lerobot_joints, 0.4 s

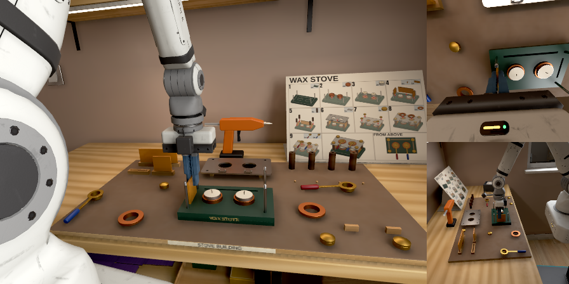R joints -4 28 126 1 26 -5, 475 30 73, 0 0 -100, 15 -99 0, 3. Torso joints 587. Base. Camera -13 -204 329, 90 33 -30, 32 -94 -6
{"j1.pos": -4.0, "j2.pos": 27.9, "j3.pos": 126.3, "j4.pos": 0.6, "j5.pos": 25.8, "j6.pos": -4.9, "grip.pos": 3, "t1.pos": 586.7, "forward.pos": 0.0, "left.pos": 0.0, "turn_left.pos": 0.0}

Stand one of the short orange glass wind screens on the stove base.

{"j1.pos": -4.0, "j2.pos": 28.6, "j3.pos": 126.3, "j4.pos": 0.6, "j5.pos": 25.1, "j6.pos": -4.6, "grip.pos": 0, "t1.pos": 586.6, "forward.pos": -0.1, "left.pos": 0.0, "turn_left.pos": 0.0}
